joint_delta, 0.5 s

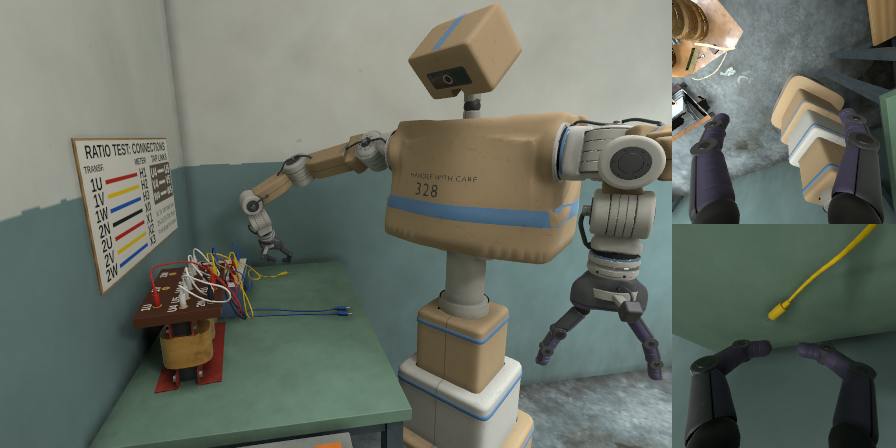R joints 33 79 -67 55 -78 -14 130, 68 -726 58, -49 -23 -84, 46 -89 -2, 26, tips 0 -21 130, 0 21 130. L joints 102 61 -104 142 -83 1 -71, 251 330 182, 0 0 -100, 47 -88 0, 126, tips 0 75 146, 0 -74 147. Torso joints 532. Base. Camera 880 400 531, -69 -69 -23, -70 71 -3

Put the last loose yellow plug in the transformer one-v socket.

R509473508466484496549501t500500500i500501500 L500500500500500500501500 B500500500
